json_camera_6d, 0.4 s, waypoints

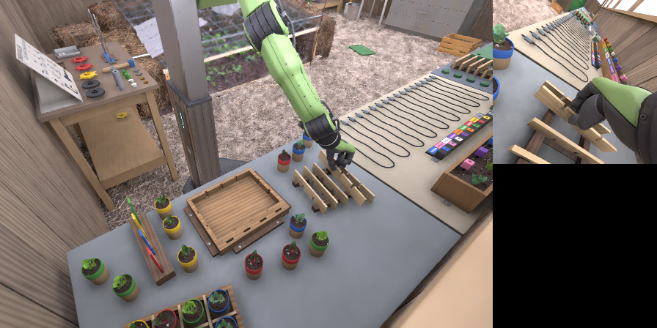R 304 9 850, 7 79 60, 91 -30 29, 1, tips 15 39 124, 23 55 125, 6 55 125, -10 41 58. Base. Camera 1485, -2 -72 -69
{"arm": {"position": [0.304, 0.009, 0.850], "rotation": [-0.411, -0.529, 0.743, 0.909, -0.299, 0.290], "gripper": 0.001, "thumb": [0.015, 0.039, 0.124], "index": [0.023, 0.055, 0.125], "middle": [0.006, 0.055, 0.125], "ring": [-0.010, 0.041, 0.058]}, "base": [0.000, 0.000, 0.000]}

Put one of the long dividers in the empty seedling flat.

{"arm": {"position": [0.343, -0.036, 0.848], "rotation": [-0.370, -0.516, 0.773, 0.929, -0.176, 0.327], "gripper": 0.000, "thumb": [0.016, 0.051, 0.120], "index": [0.023, 0.050, 0.123], "middle": [0.006, 0.049, 0.123], "ring": [-0.010, 0.043, 0.056]}, "base": [0.000, 0.000, 0.000]}
